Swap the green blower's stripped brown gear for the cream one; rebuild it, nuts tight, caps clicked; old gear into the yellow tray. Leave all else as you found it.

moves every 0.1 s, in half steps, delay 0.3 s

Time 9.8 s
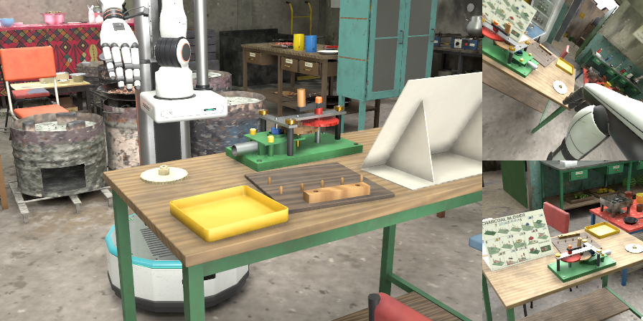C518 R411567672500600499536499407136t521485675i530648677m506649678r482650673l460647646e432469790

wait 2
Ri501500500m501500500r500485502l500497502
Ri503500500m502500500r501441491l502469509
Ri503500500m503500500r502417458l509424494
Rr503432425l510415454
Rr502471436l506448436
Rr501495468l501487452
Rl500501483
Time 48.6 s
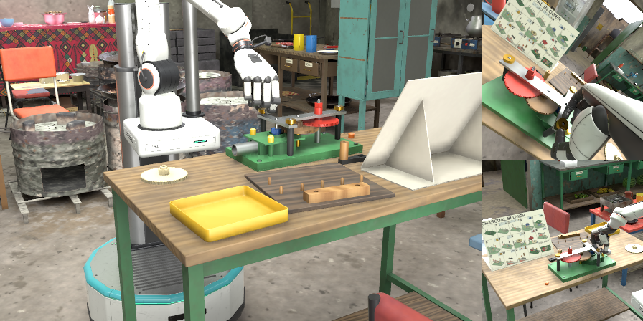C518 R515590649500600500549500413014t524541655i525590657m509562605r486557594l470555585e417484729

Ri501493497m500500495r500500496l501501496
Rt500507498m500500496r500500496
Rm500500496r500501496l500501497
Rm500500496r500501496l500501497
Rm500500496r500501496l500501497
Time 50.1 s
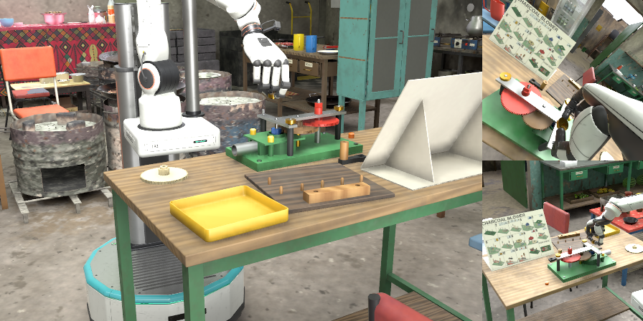C518 R524577645500600500549500413011t524543654i525588656m509564589r486560580l469559572e419484727

R601496487
R600502494
R598508503
R595516514
R594524524
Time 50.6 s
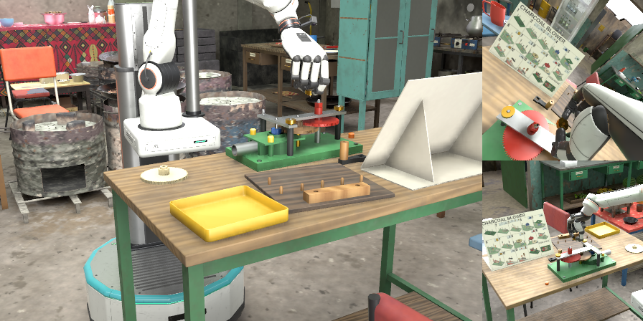C518 R552575640499600501549501413011t524543654i525588657m509564589r486561580l469559572e441485715

R588532532
R581540539
R573548548
R563556553
R553564554
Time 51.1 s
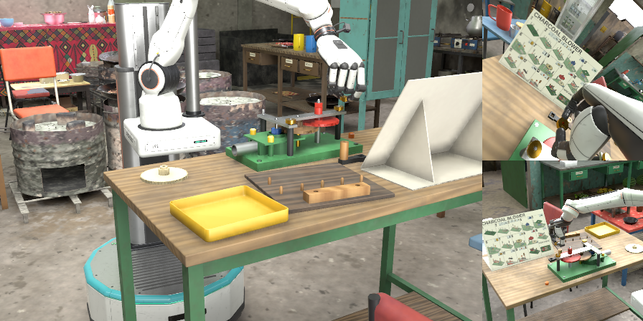C518 R578582646499600501549501413011t524543654i525588657m509564589r486561580l469559572e462493708

R543572551
R532582545
R521588536
R512584525
R503570511
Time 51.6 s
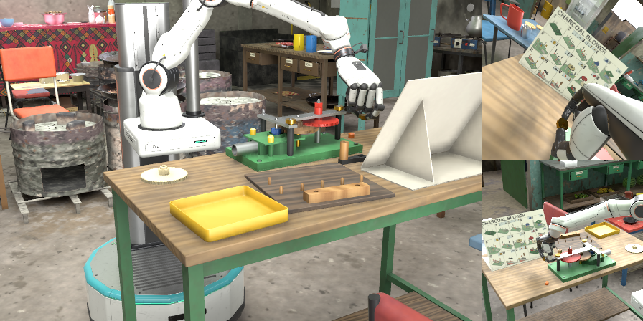C518 R594599659499600501549501413011t524543654i525588657m509564589r486561580l469559572e477501709

R497552506
R497534503
R499516501
hold
R497502500500502500500
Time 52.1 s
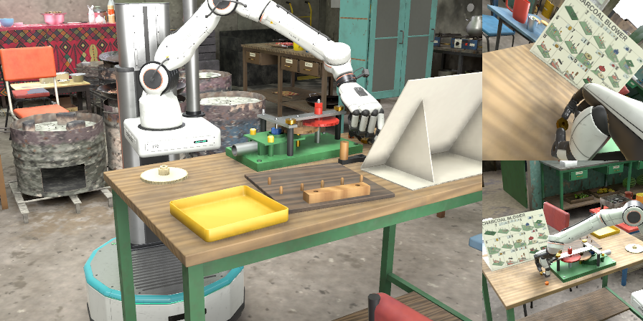C518 R597619664500600501549501413011t524543654i525588657m509564589r486561580l469559572e485508710

hold
hold
Rt501505498i501494498
R496500502t500502499i500498499
Rt500499500i500501500
R497498500t500499500i500501500
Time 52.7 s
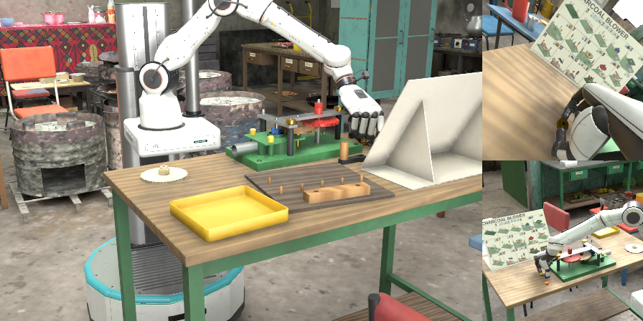C518 R597620664500600500549500413011t524543654i525587656m509564589r486561580l469559572e486509710

R497496500t500498500i500502500
R497492500t500498500i500502500
R497474500t499494500i499507500m500499503r500499502l500499502
R497454497i499507500m500499508r500498506
R494436486t500497501m500497510r500498505l501497507
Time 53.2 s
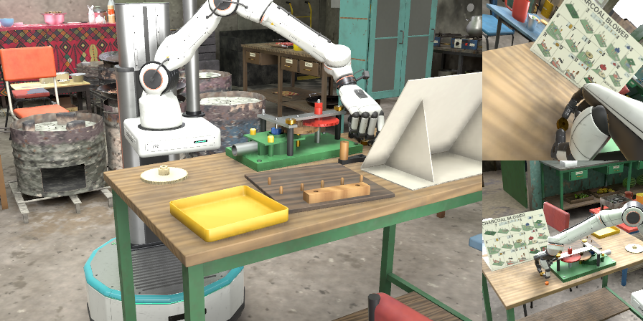C518 R597620664500600501549501413015t524541654i525590656m509564589r486561580l469559572e486509710

R489428471m500499510r500498509l501499504
R482428448t500501500m500500508l501498507
R475436433r500499506l501499506
R467446424m500501503
R461450421r500500502
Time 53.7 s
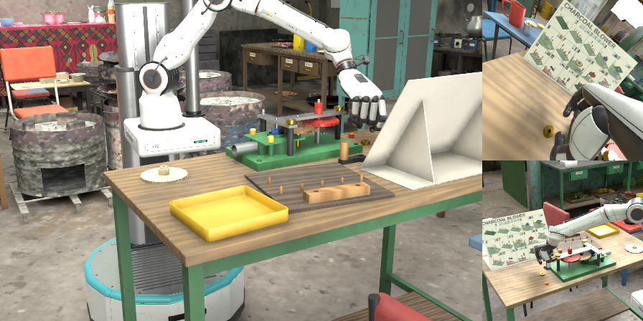C518 R595605659500600500549500413022t524536655i524597656m509561601r486557589l469557578e481505709

R454454420m500500501l500500501
R447458422
R442462425
R435464432
R427468441
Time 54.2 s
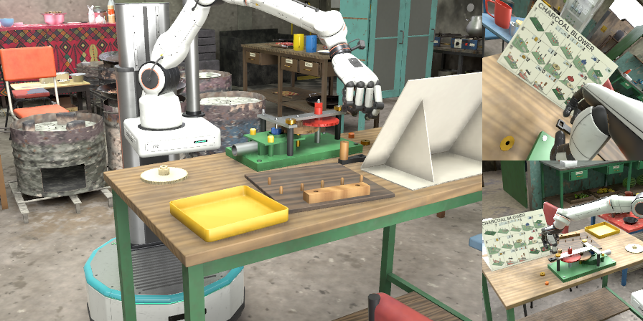C518 R585592638500600501549501413021t524537654i524597657m509562605r486557593l470556584e474500704

R420470445
R412472454
R409474466
R403478476
R403482484
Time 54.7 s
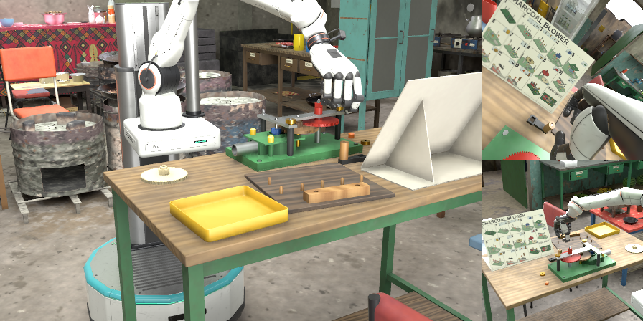C518 R566583621501600500549500413021t524537654i524597657m509562605r486557593l470556584e462495701

R405488494
R417492502
R436498504
R456500503
R478502504
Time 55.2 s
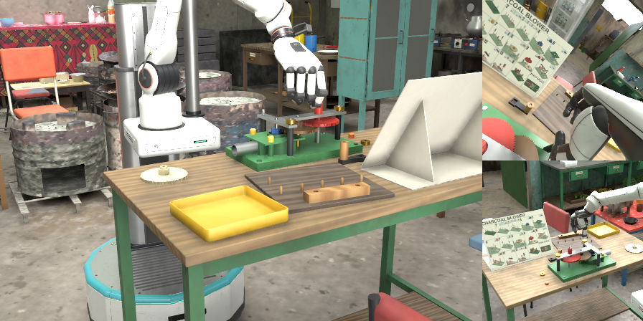C518 R541579616501600500549499413021t524537654i524597657m509562605r486557593l470556584e445487706

hold
hold
hold
R487506496
R475516488501498501500
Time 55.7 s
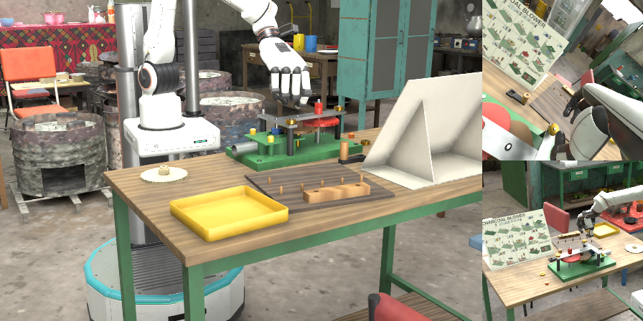C518 R533579616500600500548500413021t524537654i524597657m509562605r486557593l470556584e439486710

R470524486
R470530486
R478534491
R489532500
R491520519
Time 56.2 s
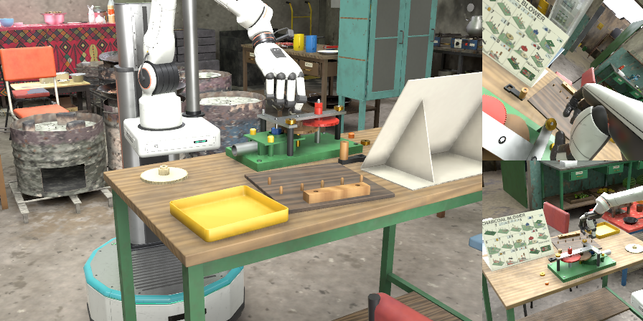C518 R528584614499600501549501413021t524537654i524597657m509562605r486557593l470556584e439486709

R492504536
R514496532
R535498521
R540500531
R536502544
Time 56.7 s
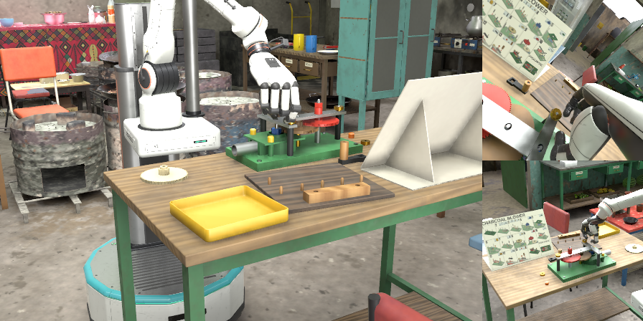C518 R526589618500600500549500413021t524537654i524597657m509562605r486557593l470556584e438485711

R535504518i501494499
R532504477i501490497
R526500454i500497499
R509498454
R482496470i500501500
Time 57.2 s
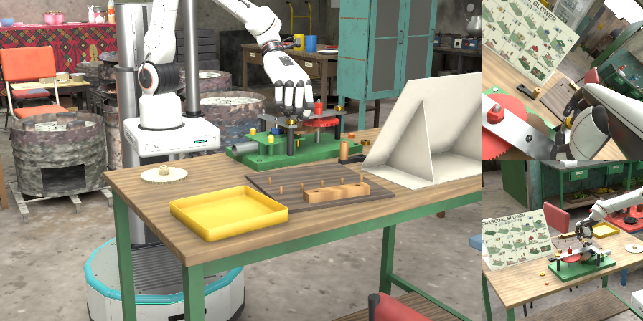C518 R537589622499600500549501413022t523536654i524597657m509562605r486557593l470556584e441486710

R459496479
R453498468i500501500
R457498455t494503499
R461500483t495507499
R464502524t498507498
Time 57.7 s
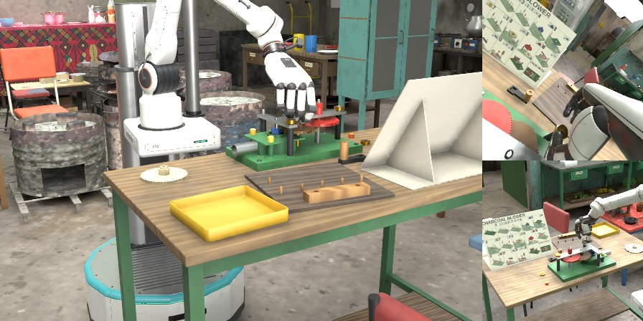C518 R535589614499600501549501413025t528532655i524596656m509562605r486557593l470556584e445487705

R471498549t501501500
R485496546
R511498532
R535498521
R540500531
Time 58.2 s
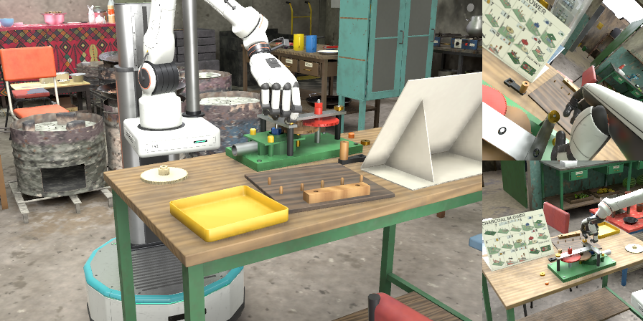C518 R526589616500600500549500413021t523537654i524597656m509562605r486557593l470556584e439486709

R537502545
R532504518i501494499
R532502477i501491498
R526500454i500497500
R511500456i500500501
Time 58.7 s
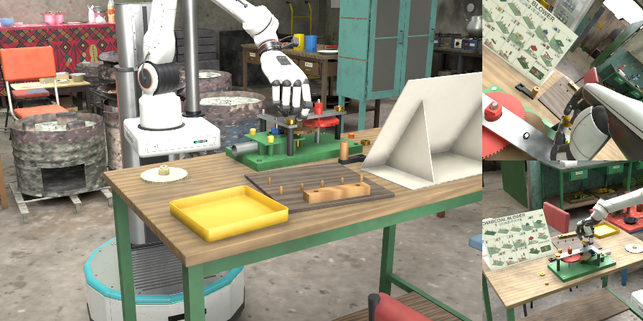C518 R535589624500600500549500413023t524537655i523601657m509562605r486557593l470556584e440486711

R483498468i500501500
R458496481i500501500
R452498469
R457498455t494503499
R461500483t495506498
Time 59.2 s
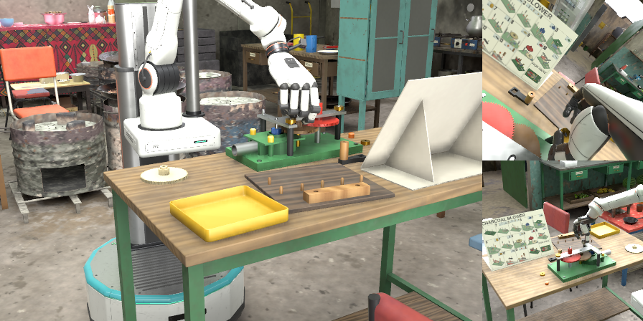C518 R538589615499600501549501413022t529535655i524596656m509562605r486557593l470556584e446488705

R464500524t498507498
R469498548t500501500
R484496547t502500500
R511498535
R536498523
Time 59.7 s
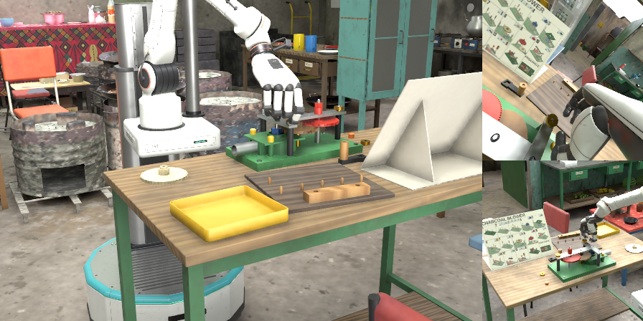C518 R527589613500600501549501413021t522537654i524597656m509562605r486557593l470556584e441486707

R541500529
R536502544i501496499
R532504518
R530506479i501490498
R526502454i500497499
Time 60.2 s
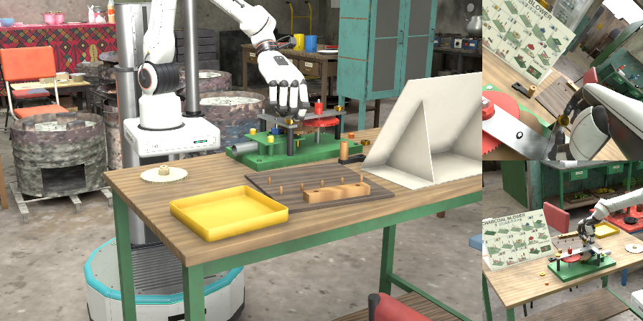C518 R533588621500600500549500413024t524537654i523604658m509562605r486557593l470556584e440486711

R512498454i500501500
R483496468
R459496479
R452498469t496500500
R454500455t493502500
